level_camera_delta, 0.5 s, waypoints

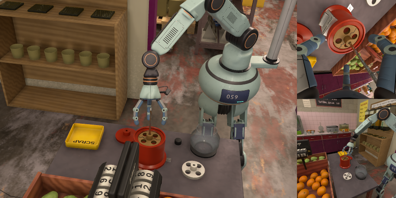R 35 849 1091, 2 89 -45, 3 -45 -89, 107, tips 0 -62 146, 53 31 147, -53 31 147. Camera 1786, 2 56 83, 100 -3 0

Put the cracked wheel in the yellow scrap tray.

R500500501500500500456t500525502i481489500m519489500
